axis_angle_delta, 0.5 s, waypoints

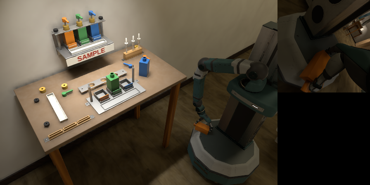R 77 -188 302, 17 3 -99, -34 94 -3, 96, tips 15 -19 120, 21 110 123, 4 106 125. Base. Camera 1219 369 1720, -46 -58 -67, -79 61 2

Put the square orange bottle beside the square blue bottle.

position: 0.0 -0.1 0.4; rotation: 0.97 0.12 -0.20 0.5; gripper: 9.4; thumb: 0.0 1.3 0.4; index: 0.0 -0.7 0.2; middle: 0.0 0.0 0.0
base: 0.0 0.0 0.0
